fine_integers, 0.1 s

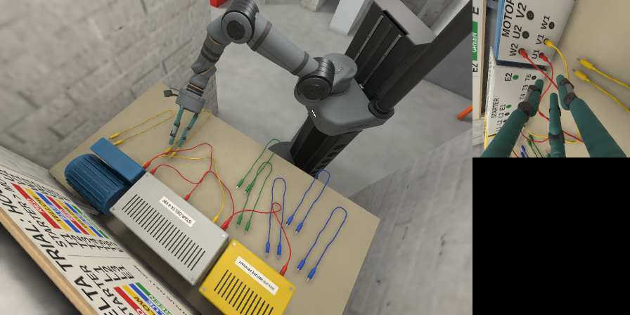R 694 48 108, 57 59 -57, 43 -80 -41, 30. Base. Camera 586 518 831, -13 -43 -90, -97 25 3
69439,4828,10801,-23444,-3390,-9728,2959,0,0,0

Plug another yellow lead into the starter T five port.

69646,4744,10001,-23449,-3391,-9723,2456,1,0,-1
